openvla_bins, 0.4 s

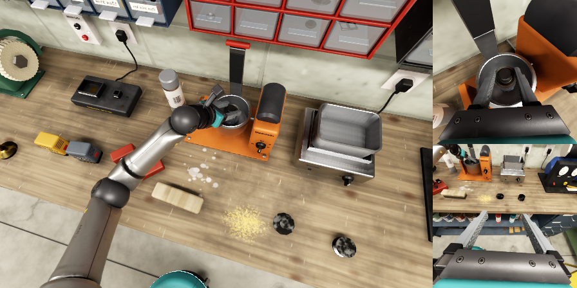R 108 447 271, 30 -49 82, 94 30 -17, 80. L 50 -116 715, 55 -25 79, 73 61 -31, 42. Camera 728, -5 -41 -91

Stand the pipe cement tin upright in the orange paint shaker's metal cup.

128 128 128 128 128 128 255 109 134 97 128 128 128 255
